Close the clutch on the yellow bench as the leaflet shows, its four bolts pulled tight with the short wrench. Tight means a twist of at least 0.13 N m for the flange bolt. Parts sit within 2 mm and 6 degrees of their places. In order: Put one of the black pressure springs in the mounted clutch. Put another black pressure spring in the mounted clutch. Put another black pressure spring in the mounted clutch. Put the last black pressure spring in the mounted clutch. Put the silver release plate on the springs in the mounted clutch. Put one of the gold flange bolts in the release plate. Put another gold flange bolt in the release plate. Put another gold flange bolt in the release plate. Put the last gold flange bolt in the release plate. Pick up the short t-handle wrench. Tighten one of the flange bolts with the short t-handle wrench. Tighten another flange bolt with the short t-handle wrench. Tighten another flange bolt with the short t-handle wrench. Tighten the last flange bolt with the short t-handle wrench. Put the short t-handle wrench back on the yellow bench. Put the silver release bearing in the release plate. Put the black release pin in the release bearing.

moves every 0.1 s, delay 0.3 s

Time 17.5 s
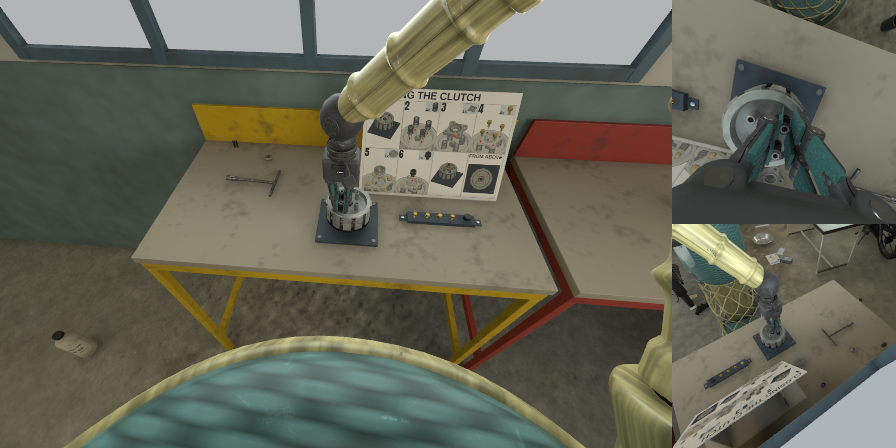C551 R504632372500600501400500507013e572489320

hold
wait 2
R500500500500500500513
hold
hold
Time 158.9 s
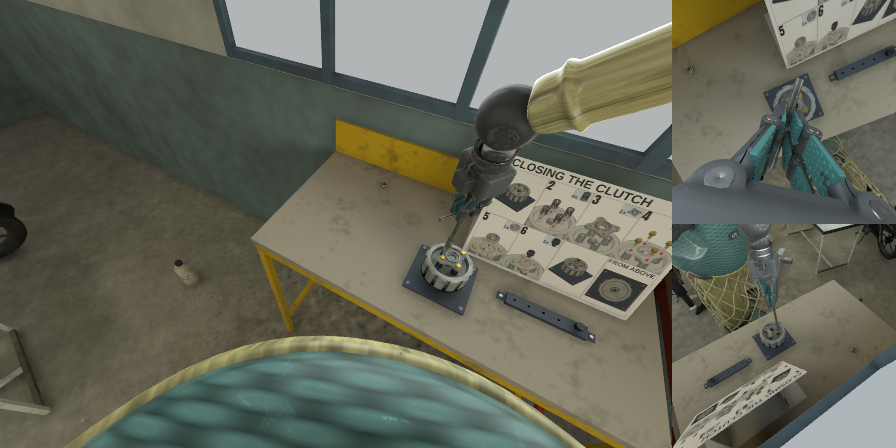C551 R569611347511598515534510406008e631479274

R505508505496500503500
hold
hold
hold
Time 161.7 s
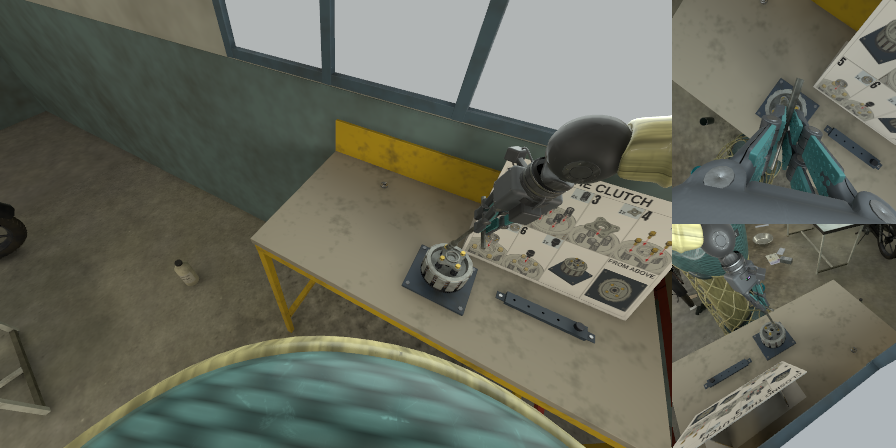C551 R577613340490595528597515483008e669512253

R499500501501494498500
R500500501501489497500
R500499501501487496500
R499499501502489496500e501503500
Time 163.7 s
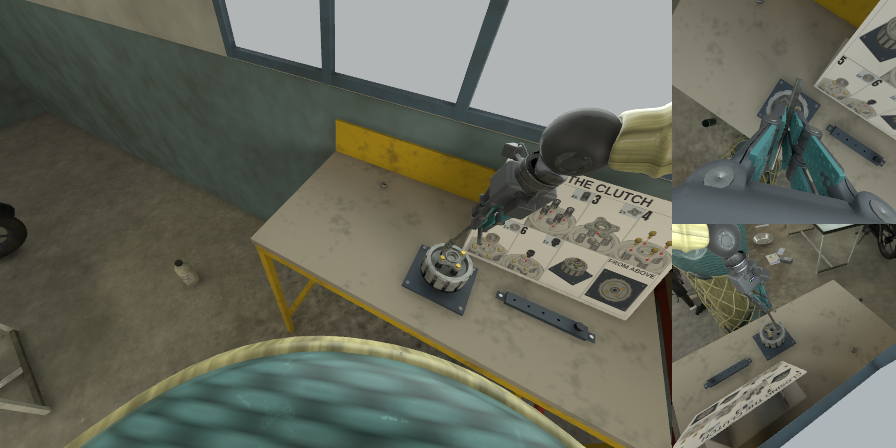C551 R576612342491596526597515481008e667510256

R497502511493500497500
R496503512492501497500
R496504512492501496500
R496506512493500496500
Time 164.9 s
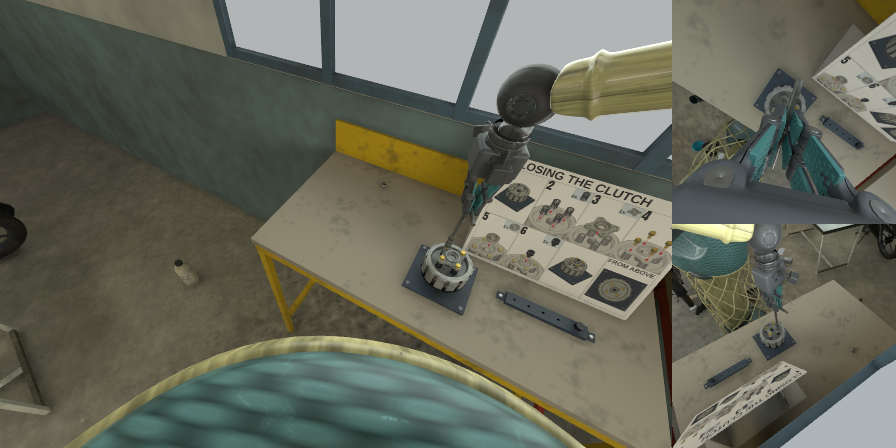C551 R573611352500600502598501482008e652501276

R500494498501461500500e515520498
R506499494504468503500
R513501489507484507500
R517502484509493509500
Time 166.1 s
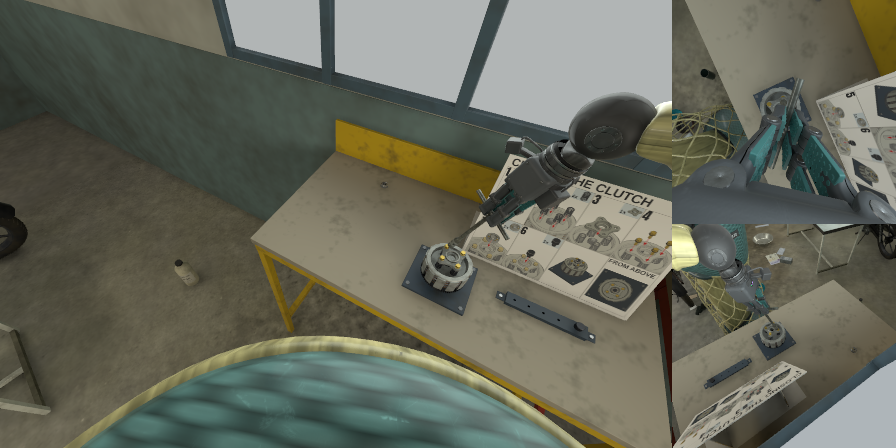C551 R583611344479596518593514534008e676526250

hold
R500502501
R500504501
R499503501
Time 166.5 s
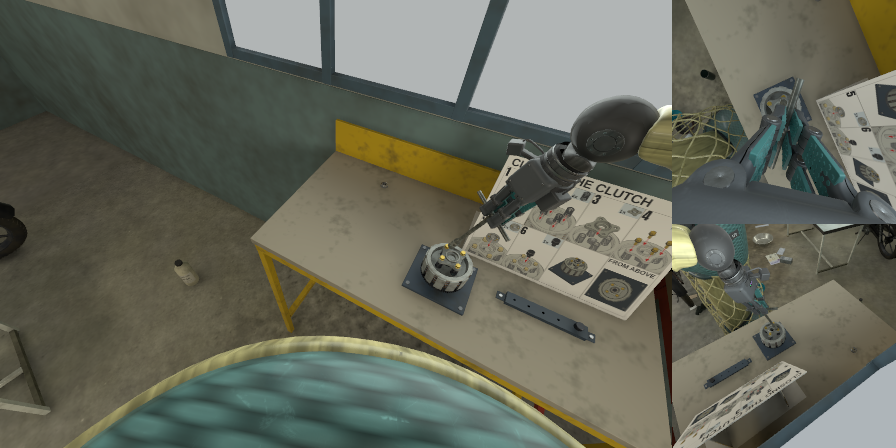C551 R583611343479596519593514534008e677527249

R498501501
R498500501
R497499501
R497499502
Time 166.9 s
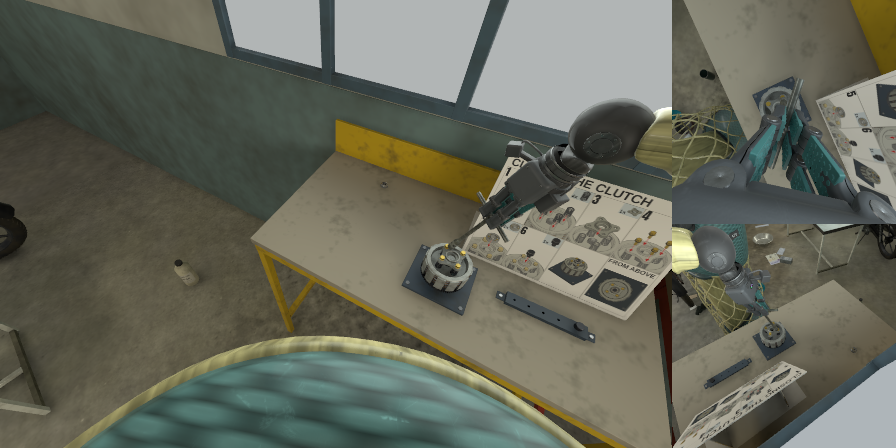C551 R583612344479596519593514534008e677527250

R498500502501499500500
R498500501502494499500
R499499500503489498500
R499500500503487498500e502506500
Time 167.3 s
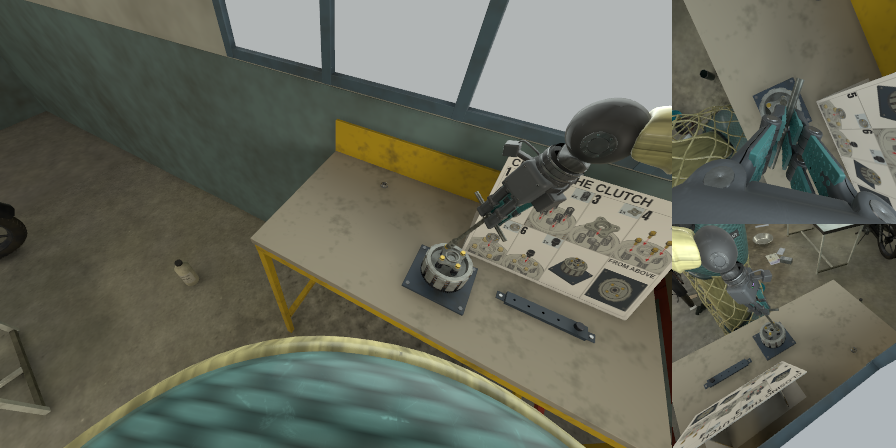C551 R582612344479596518593514534008e676526251

R499500501503489498500
R499500501501498500500
R498500501499508502500
R498500501498512502500
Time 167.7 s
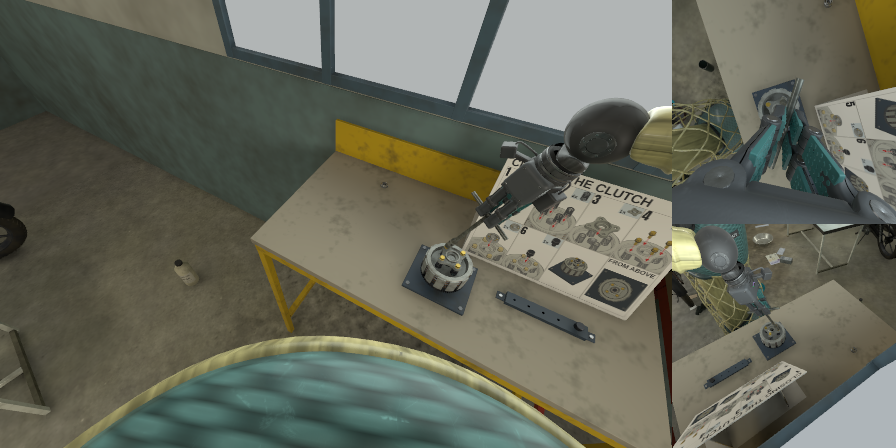C551 R582612345479596519588510547008e677527251

R498500501498513503500
R499500501498514503500
R499500500498514503500
R499500500498514503500
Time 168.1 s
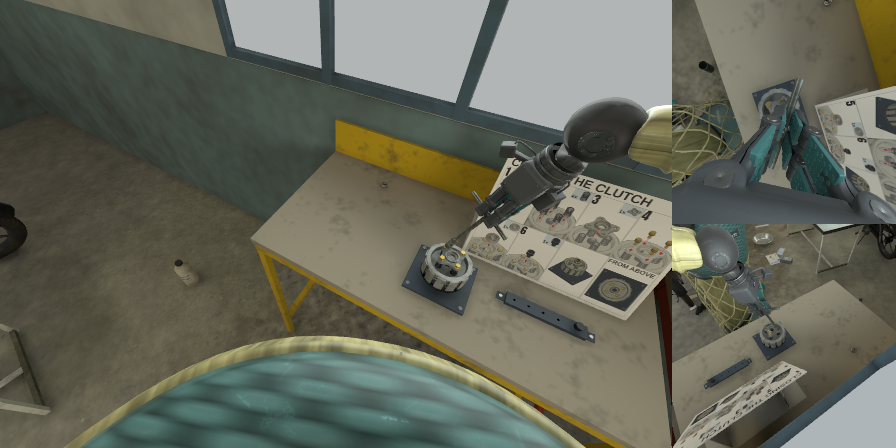C551 R582612345479596519590511541008e676526252

R499501501498512502500e501501500
R499501501500502500500
R498501502502492498500
R498501502503487497500
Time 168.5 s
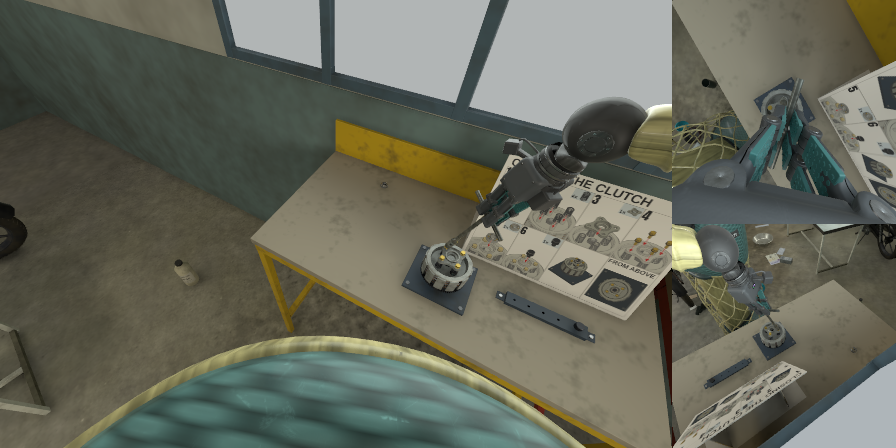C551 R581612345479596519596517521008e675525252

R498501502502487497500
R496501503500492497500
R495501504499497497500
R493501505497499496500
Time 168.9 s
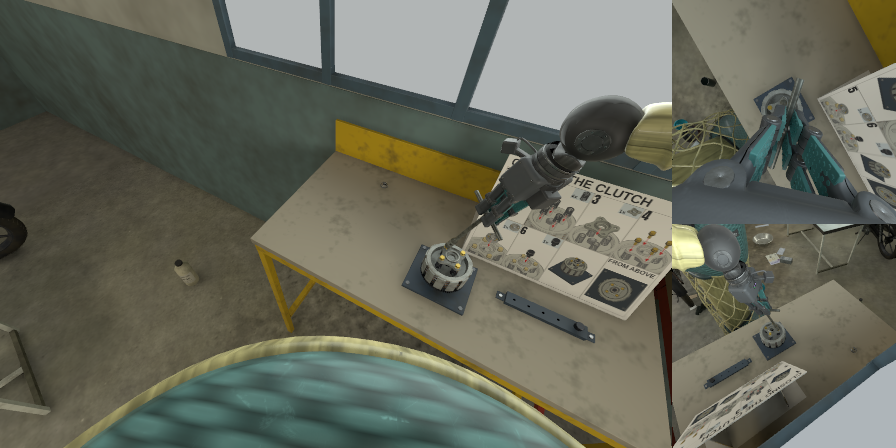C551 R581612345480596518595515527008e675525253

R492502506496500495500
R491502508495500494500
R491503508494500493500
R490504508494500493500
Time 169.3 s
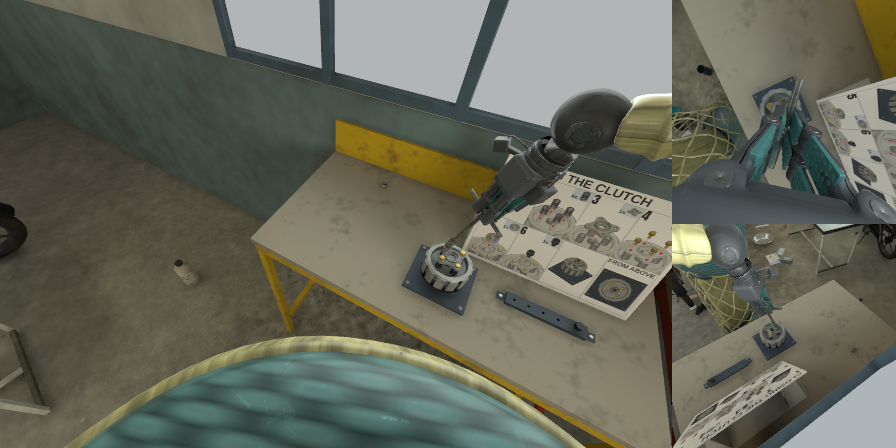C551 R580612347484598514594511534008e672520258

R490506508494500493500
R492507507495499494500
R494508505497499496500
hold
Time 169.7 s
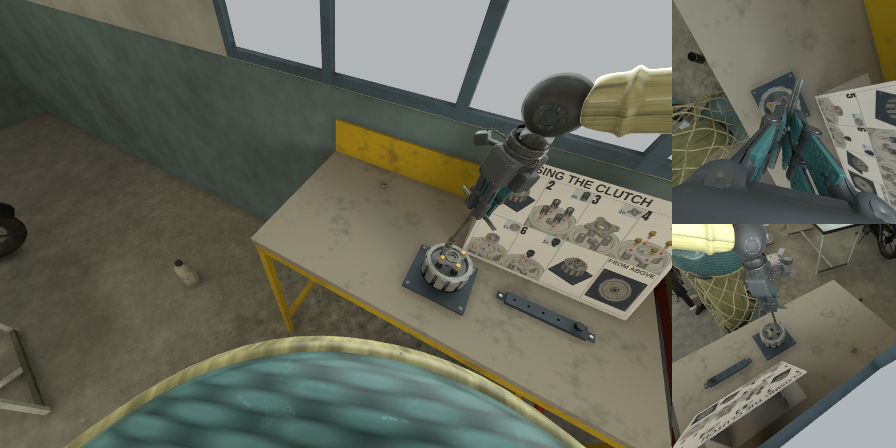C551 R576611350493600506594504533008e663511270

R500508500500500500500
hold
hold
R500499501
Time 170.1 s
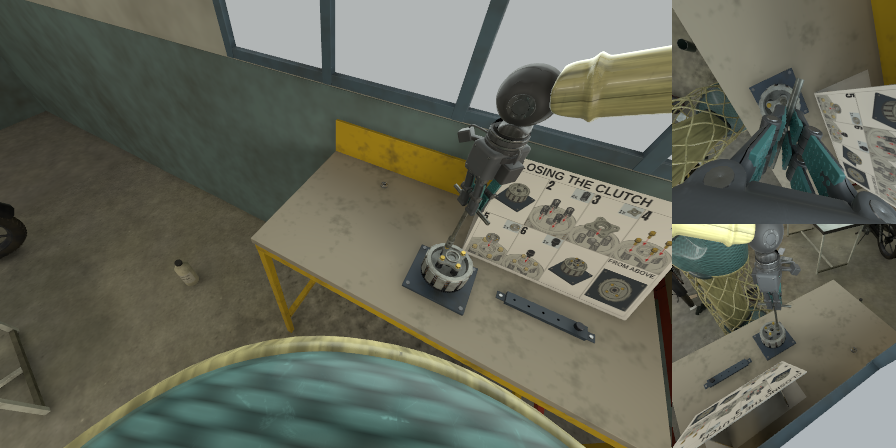C551 R573611352500600501594500533008e656506277

R500491501500503500500e501499497
R500490500500522500500e496492497
R500494498501540500500
R502499491505532502500
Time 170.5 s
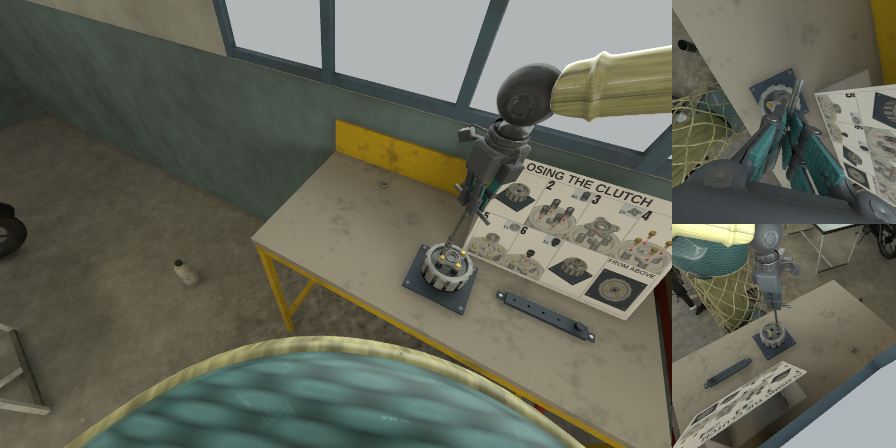C551 R573611352500600501594500533008e656506276

R504501484510515504500
R507502478512507506500
R508501478512505506500
R505503483510504504500
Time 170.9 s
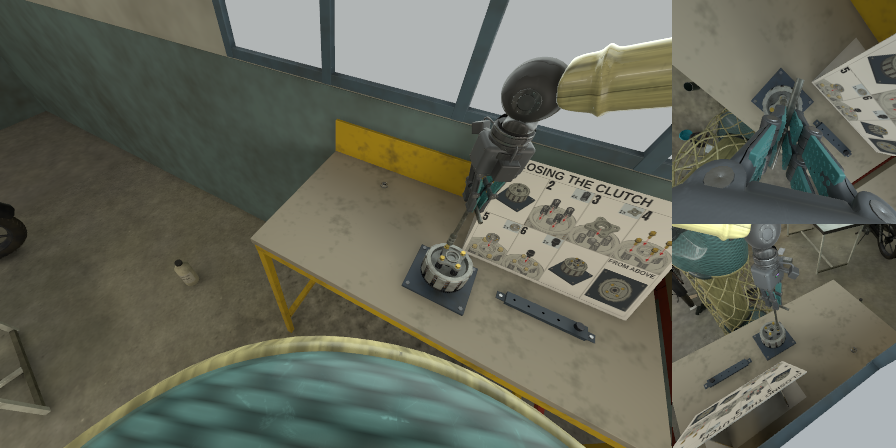C551 R574609350499600504600501493008e655502272

R502504488508503503500
R500503493504502502500
R500502495
hold
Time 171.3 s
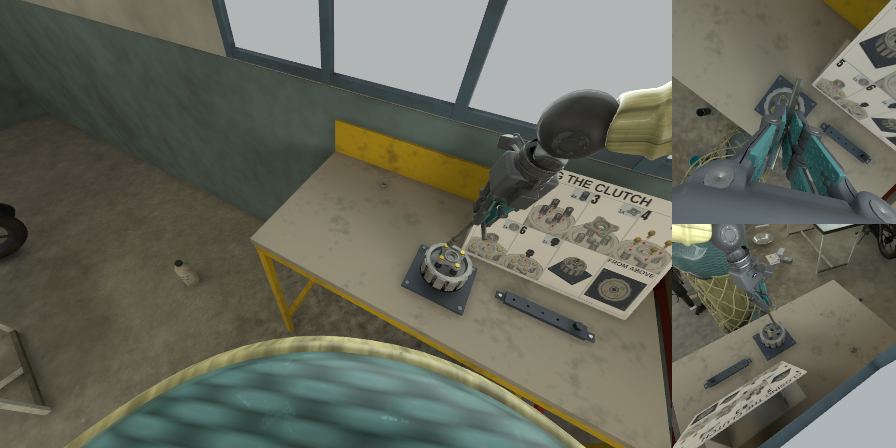C551 R577610342492597522598511485008e665508257

hold
hold
hold
R501502500501500500500
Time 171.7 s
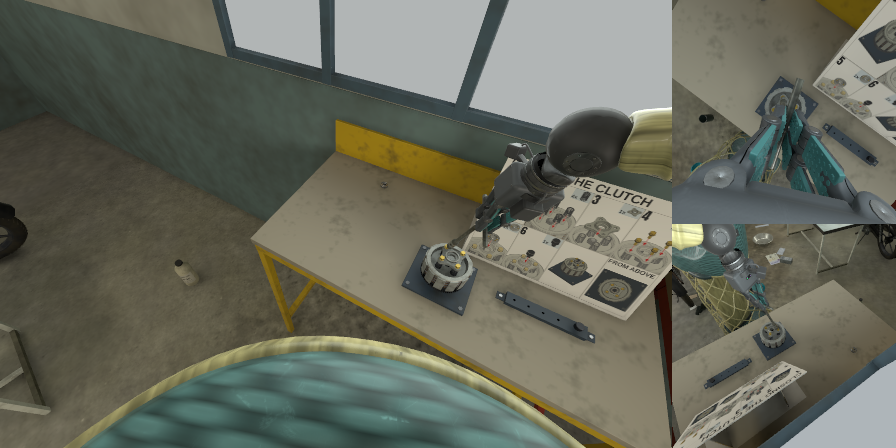C551 R577611340491596526598514483008e668510253

R501504500
R500503501
R499500502
R499499502
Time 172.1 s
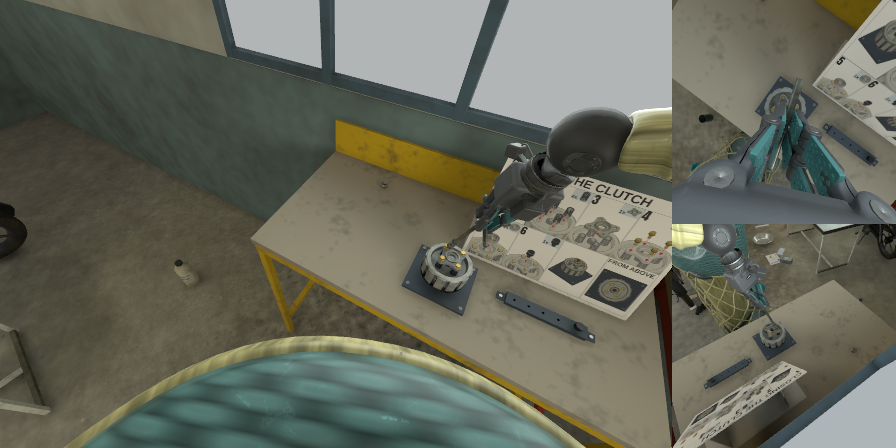C551 R578611340491596526598514483008e668510253

R499499502
R499499502
R499499502501499499500
R499500502501495498500e500502502
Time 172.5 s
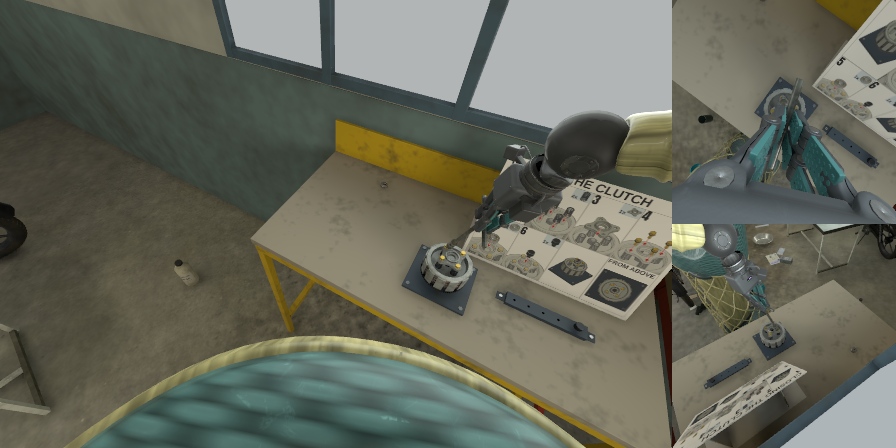C551 R578612340491596526598514483008e668510253

R499500501501490497500
R499500501502487497500
R499500501502488497500
R499501501501498499500
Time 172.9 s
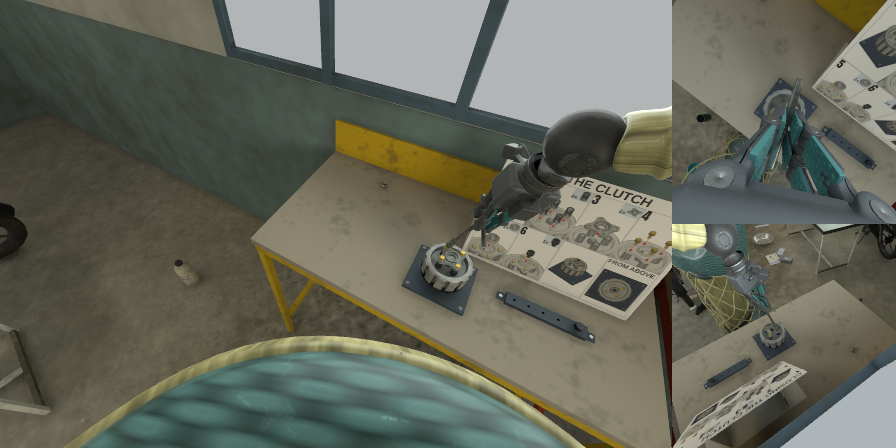C551 R578612341491596526598512487008e667510255

R499501501500508502500
R499501501500513504500e501501499
R500501501500514504500
R500501501500514504500
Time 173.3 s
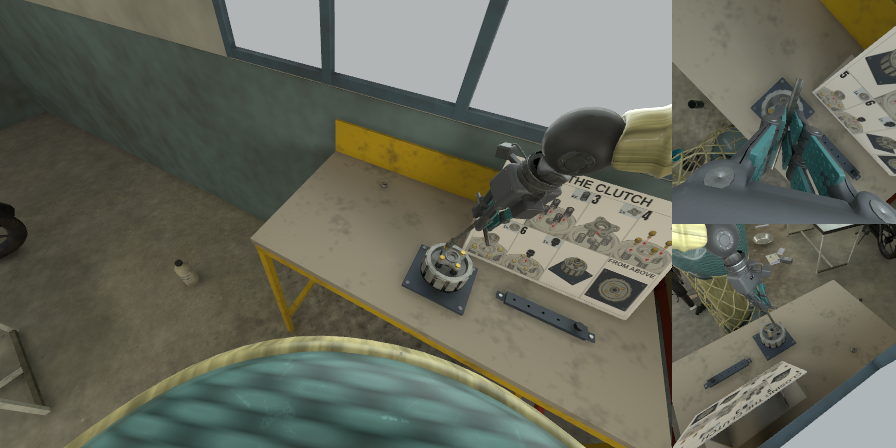C551 R577612342491596526600509500008e667510255

R499501501500514503500
R499501501500514503500
R499501501500512503500e500501501
R499501502500502501500
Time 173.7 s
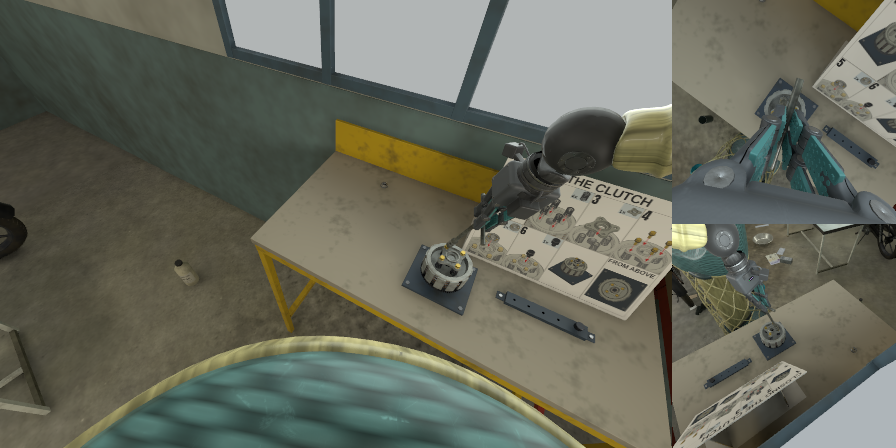C551 R577612342491596526597514480008e667510255

R499501502501492498500
R499501502501488496500
R499501503501488496500
R498502504499492497500
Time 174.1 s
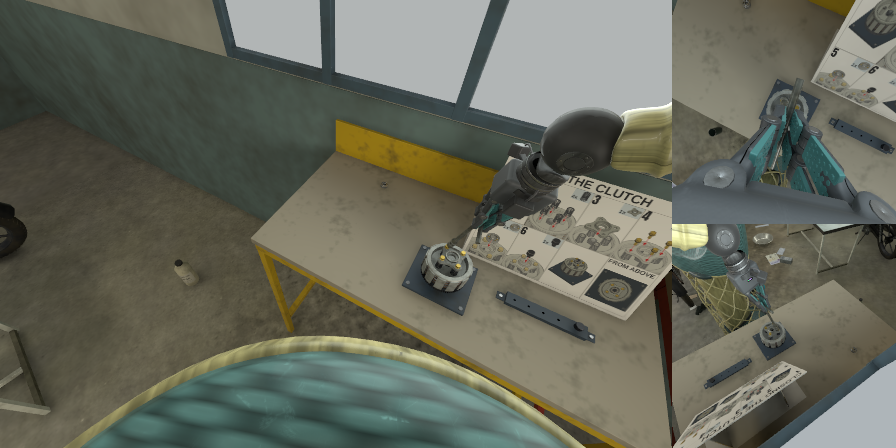C551 R577612342492596526593517468008e667509255

R498502506497497498500
R498502507495500498500
R497502509494501497500
R496503511493501497500
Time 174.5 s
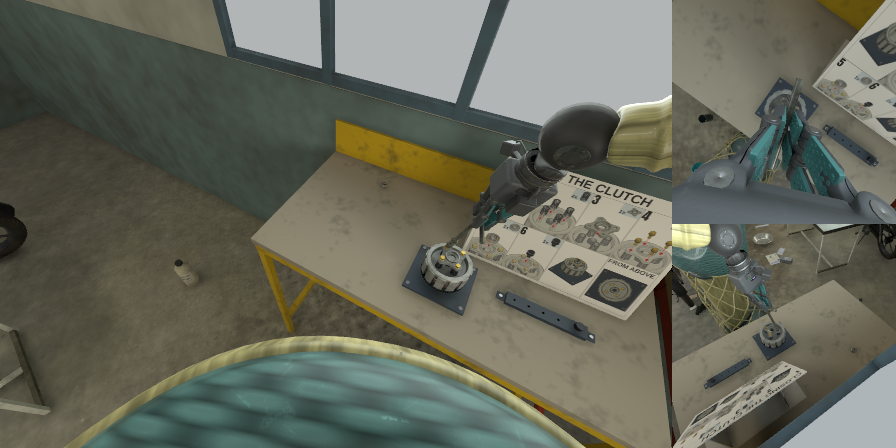C551 R577612343492597524598513482008e666508257

R496503512493500497500
R496505512493500496500e484495527
R496506512493500496500e484496527
R497507510494500497500
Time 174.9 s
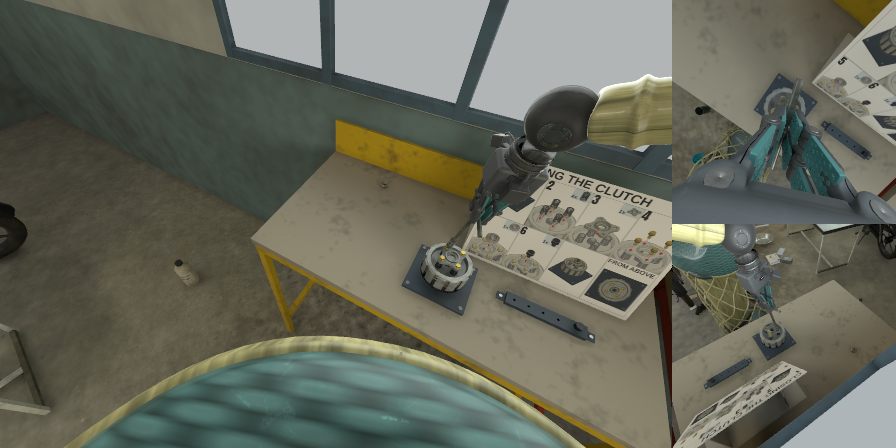C551 R576611346495599516598508482008e660504265

R497507507496500498500
R499507504
hold
R501507500
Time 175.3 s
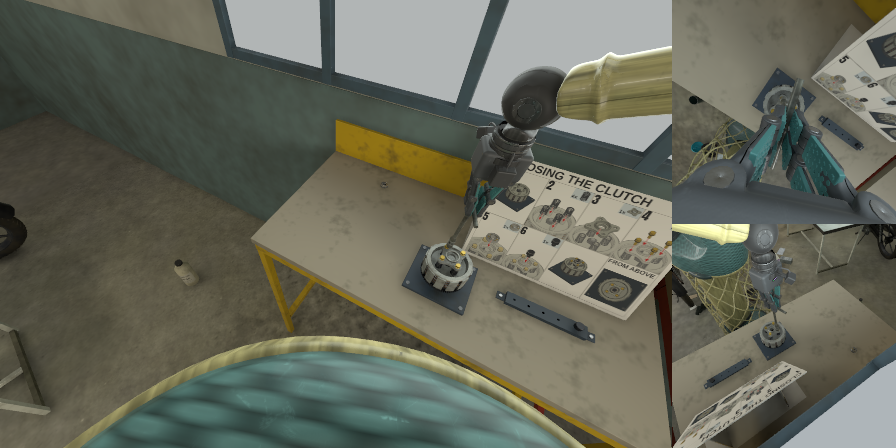C551 R574611351500600502598501482008e654502275

hold
R500506501
R500498501
R501491499
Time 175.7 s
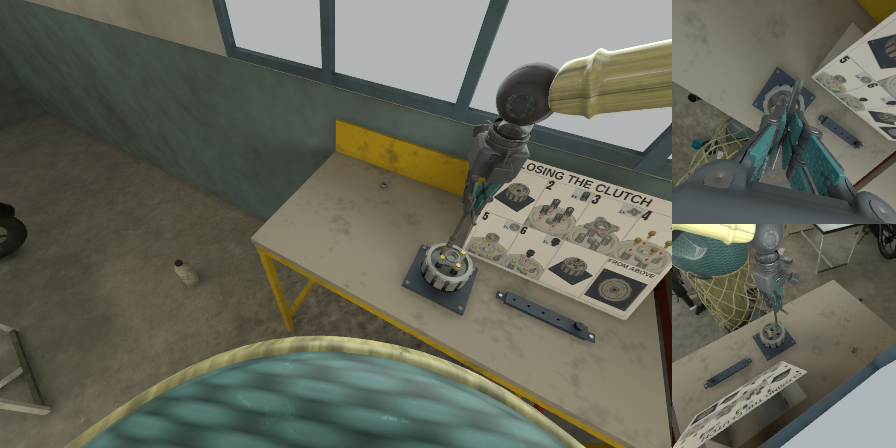C551 R574611352500600501598500482008e652501277

R503491491506500502500
R505496482511500504500
R506500476513500505500
R506501478513500505500
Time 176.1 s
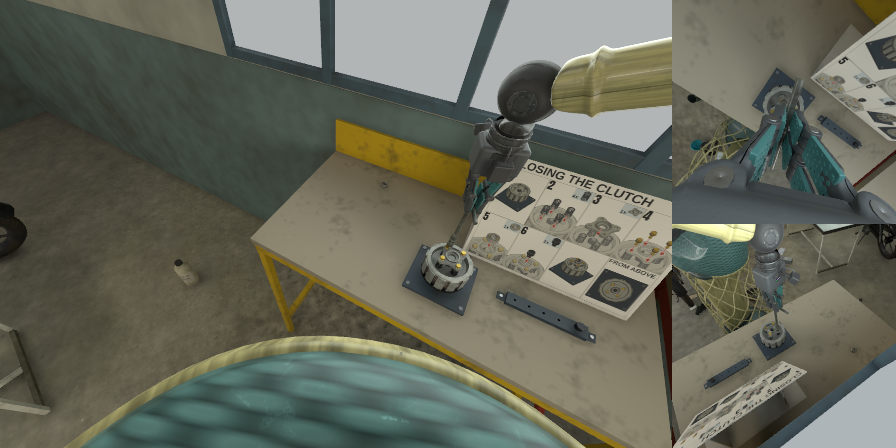C551 R574609351501600501598500482008e652500275

R504503484511500504500
R502504489507500503500
R501503493504500502500
R500502496
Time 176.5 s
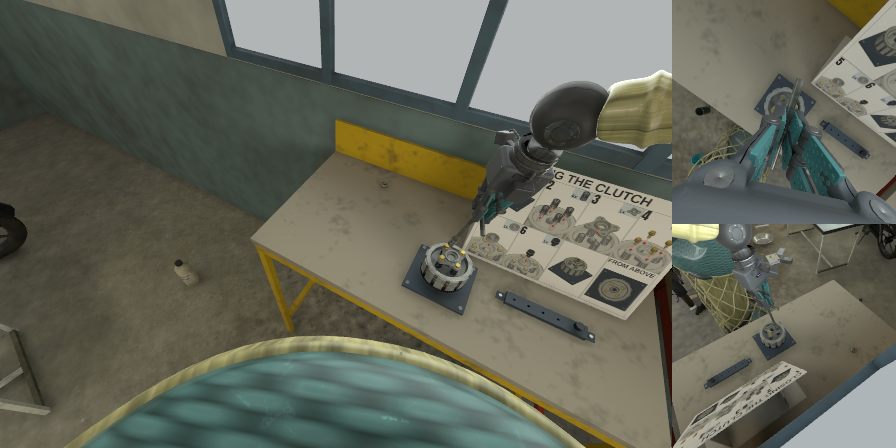C551 R577609344494598520598510483008e663505259

hold
hold
R499499500
hold
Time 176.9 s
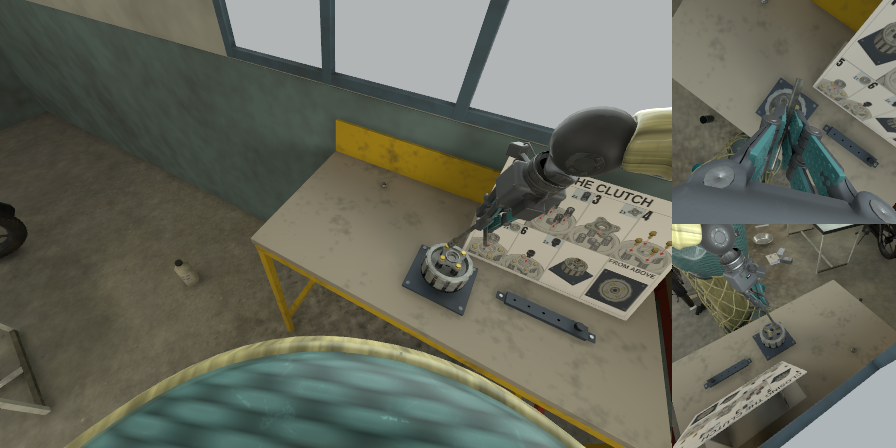C551 R578611340490596527598514484008e668510252

hold
R498502500
R497505500e501503505
hold
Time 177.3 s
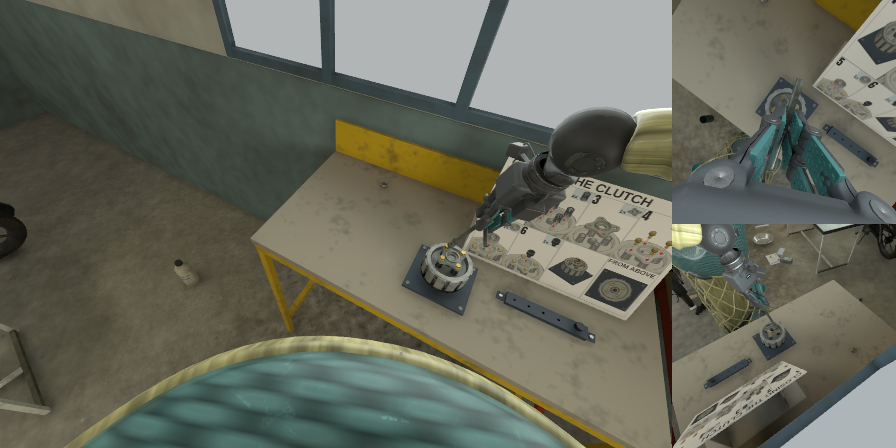C551 R578611340490596527598514484008e668510252

R499501501
R499499502
R498499502
R498499502
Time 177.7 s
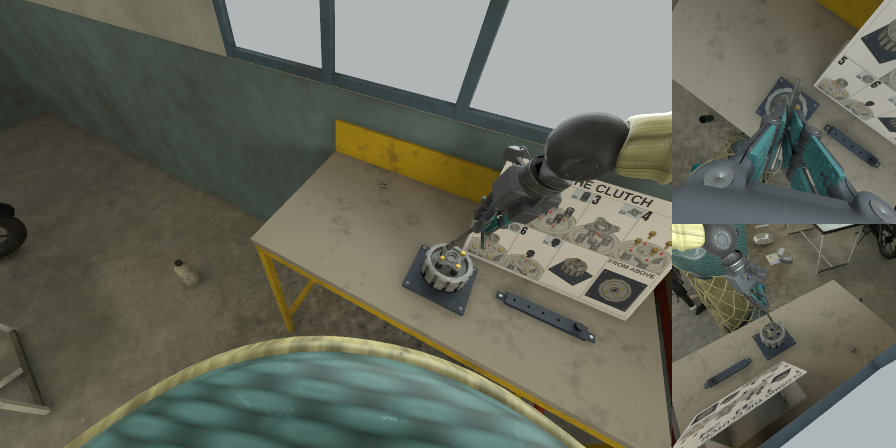C551 R577612340490596526598514484008e668511253

R499499502500499500500
R499499502500495499500
R499500501501490497500
R499500501502487496500
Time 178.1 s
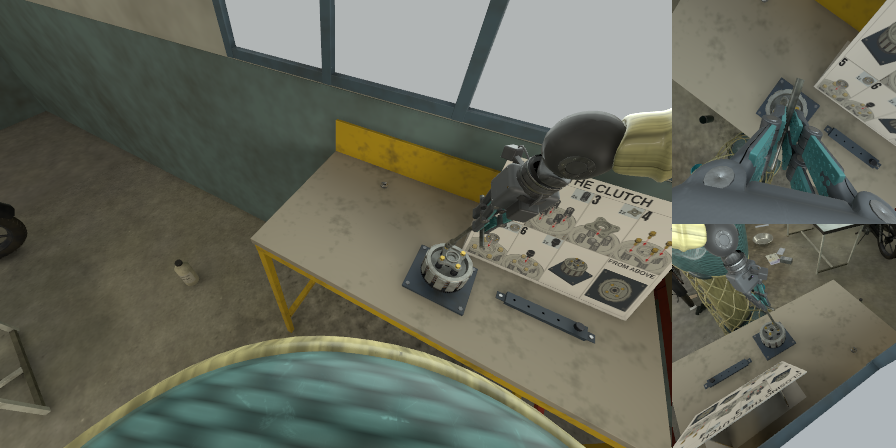C551 R577612341490596526598514484008e668510254

R499500500502488497500
R500499500501498500500
R500500501501508502500
R499500501500513503500e500500500
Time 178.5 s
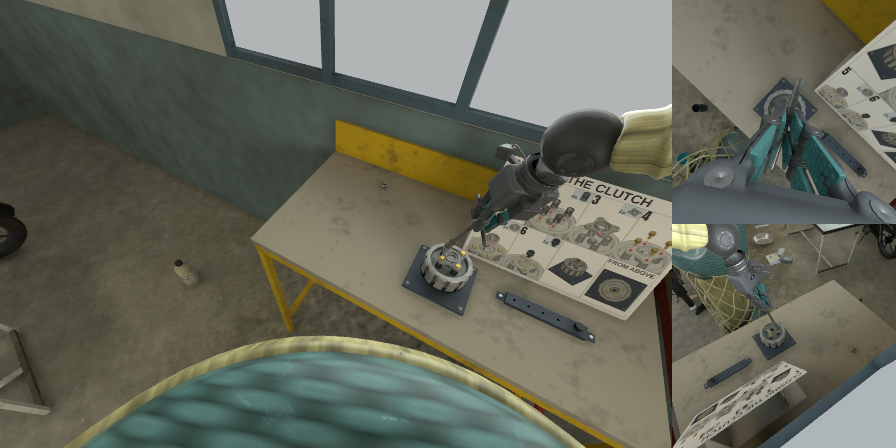C551 R577612341491596526599510499008e667510255

R499500501500514504500
R499500501500513504500
R500500501500513504500
R499500501500513503500
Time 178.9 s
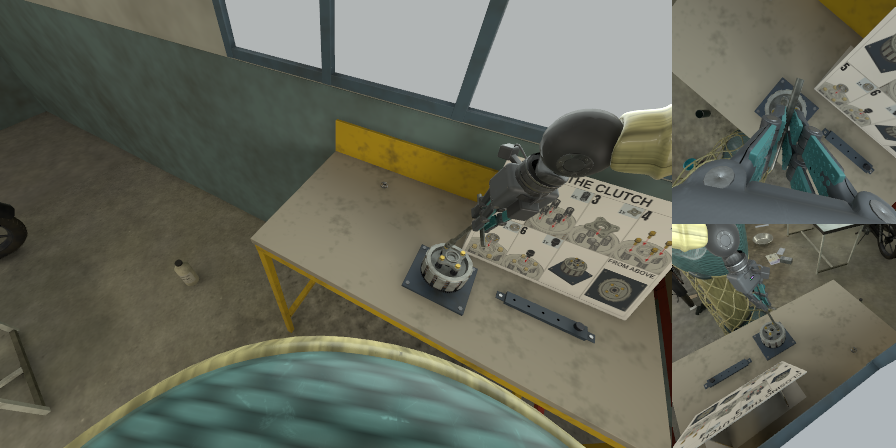C551 R577612341491596526598513487008e667510255

R499500501500512503500
R499499501500502500500
R499499501500492497500
R499500502501488496500
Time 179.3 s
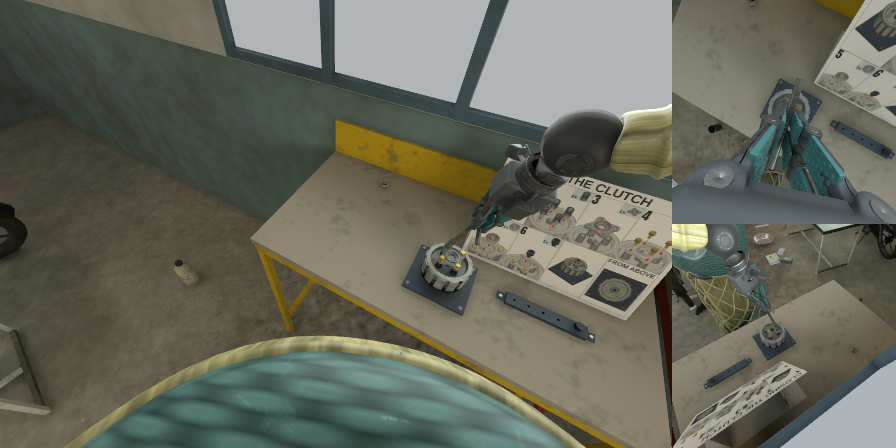C551 R576613341490596526593518468008e666509255

R499500502501488496500e500502504
R499500503499492497500
R498500505497497498500
R498500507495500498500
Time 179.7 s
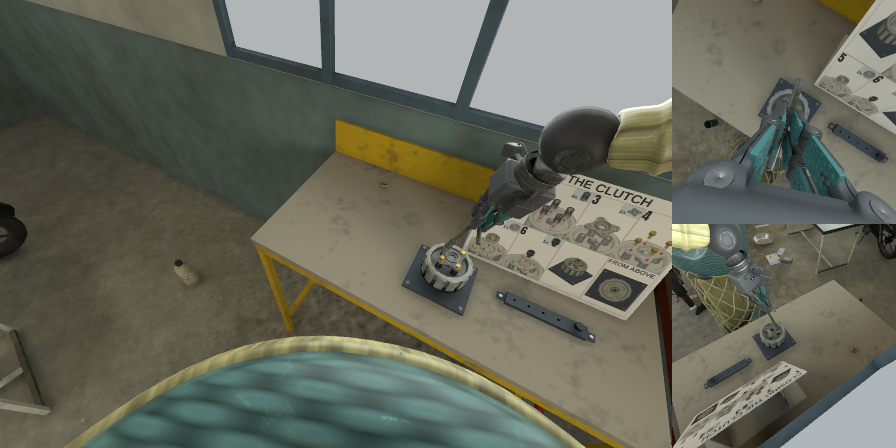C551 R576612342491596525596516476008e666508256

R497501509494500497500
R496501510493500496500
R496502512492500496500
R496504513492501497500
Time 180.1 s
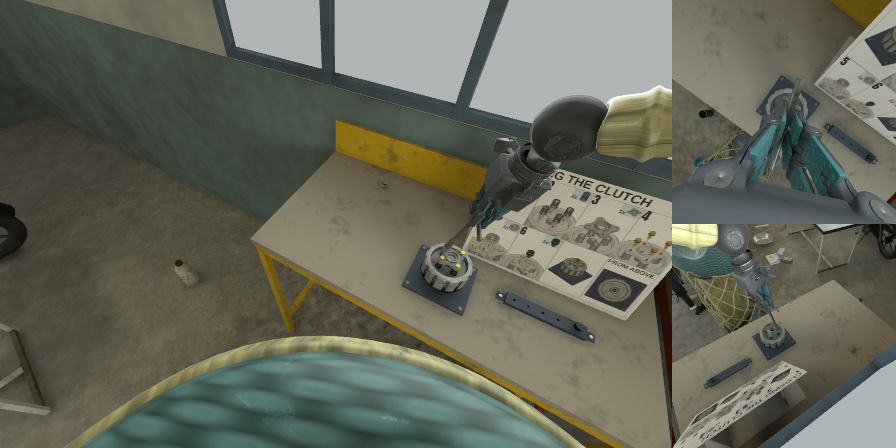C551 R576612344492598520598512482008e663507260

R496505512493501497500
R497506509495500497500
R497507507496500498500
hold
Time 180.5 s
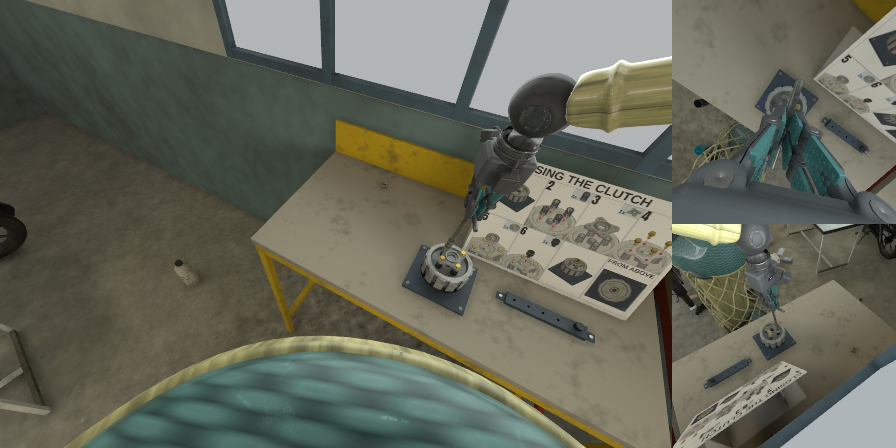C551 R574611349497600506598504481008e656502271

R500507501
hold
hold
R501499501
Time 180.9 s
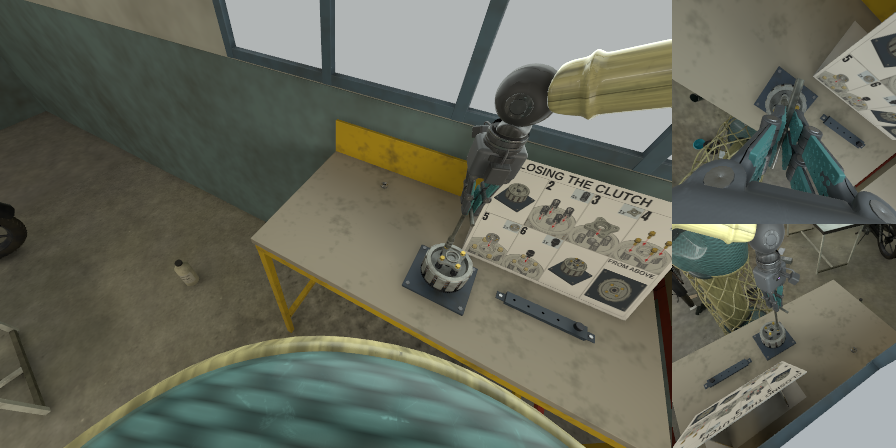C551 R573611352499600500598501481008e652501277

R501493499501500500500
R503492492506500501500e512503481
R505496483511500503500e523510467
R507500478513500505500e527514460
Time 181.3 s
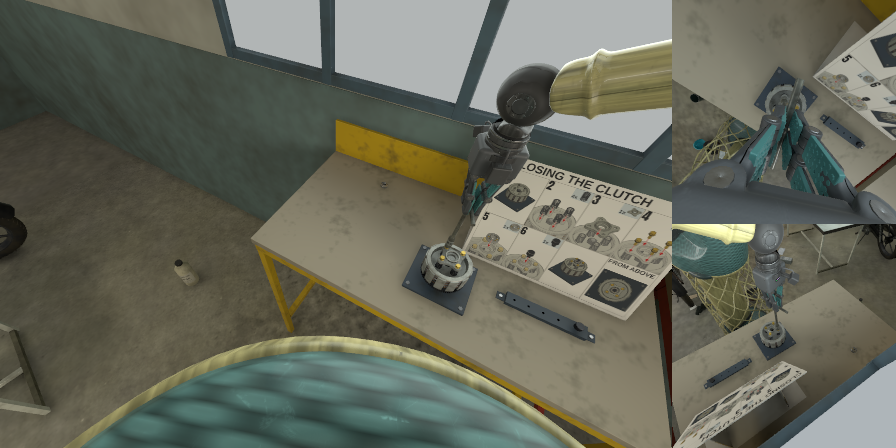C551 R573611351499600501598501481008e652501276

R507501479512500505500e526516460
R504503485510500504500
R502505489507500503500
R500503493
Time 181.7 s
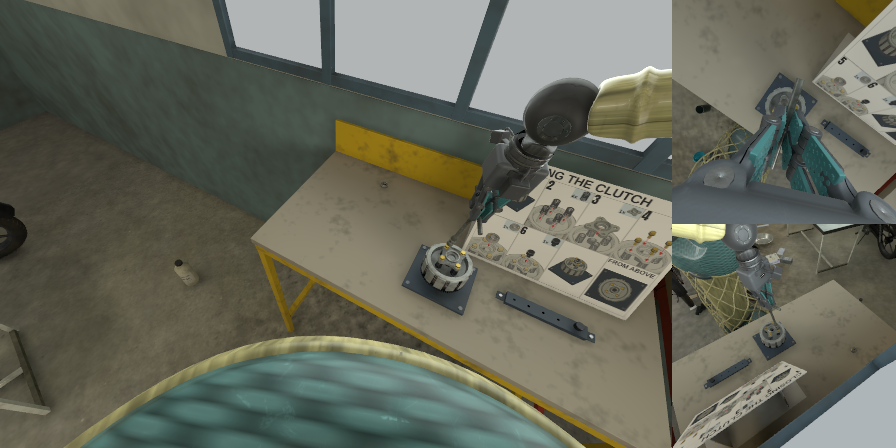C551 R575609346495599514598508482008e660504264

R500501496
R500500499500500500500
hold
hold
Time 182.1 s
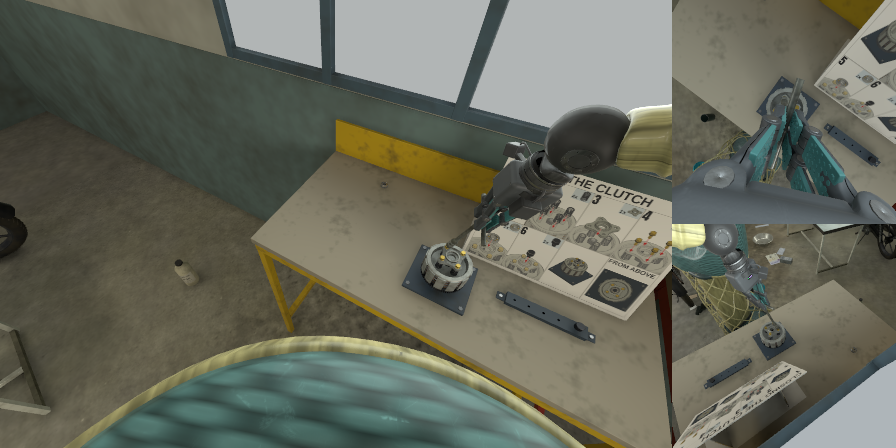C551 R577611340490596525598514483008e667510254

hold
R499502501501500500500
R498504501
R499503501
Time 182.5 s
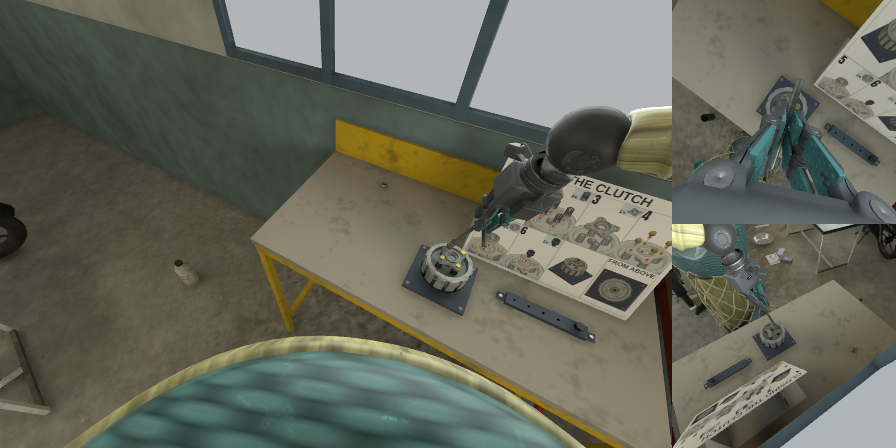C551 R577611340490596525598514483008e667510253

R499501502
R499499502
R498499502
R498500502
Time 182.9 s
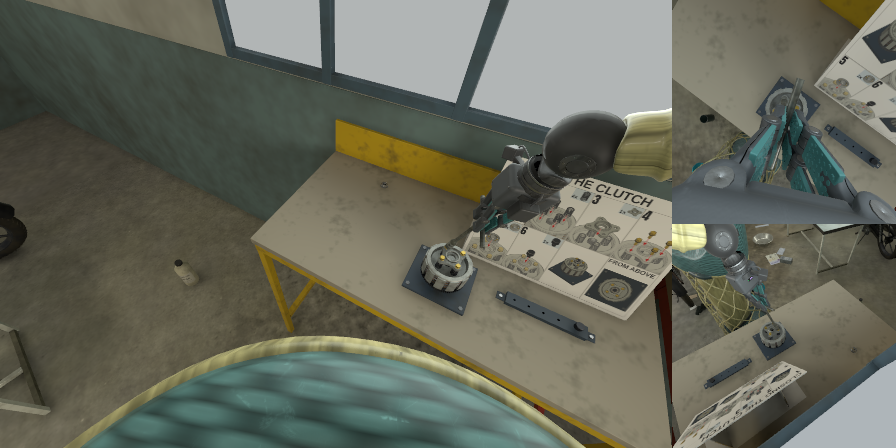C551 R577613341490596526598515483008e667510254

R498500503501499500500
R499500502502495499500
R500500502502491498500
R500500502502489497500
